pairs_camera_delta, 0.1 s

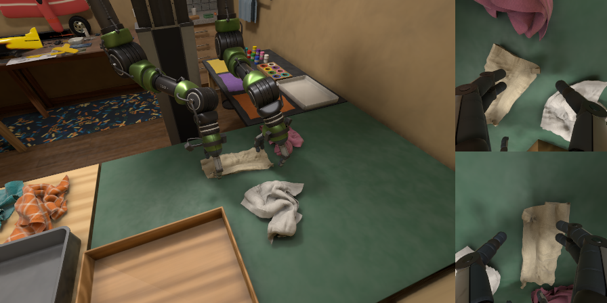R -47 46 729, 1 66 75, -35 -70 62, 80, tips 0 -50 146, 12 48 147, -12 48 147. L 154 13 746, 1 66 75, 64 57 -51, 81, tips 0 50 146, 12 -48 147, -12 -48 147. Base. Camera 600, -4 -71 -70

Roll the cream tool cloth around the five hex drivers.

R: position x=+0 y=-14 z=+13 rotation rx=+3.3 ry=-1.6 rz=+0.1 grip=+4 thumb thumb_x=+0 thumb_y=-2 thumb_z=+0 index index_x=+0 index_y=+2 index_z=+0 middle middle_x=+0 middle_y=+2 middle_z=+0 | L: position x=-22 y=-11 z=+12 rotation rx=+3.7 ry=-0.3 rz=+2.3 grip=+4 thumb thumb_x=+0 thumb_y=+2 thumb_z=+0 index index_x=+0 index_y=-2 index_z=+0 middle middle_x=+0 middle_y=-2 middle_z=+0 | base forward=+0 left=+0 turn_left=+0.0
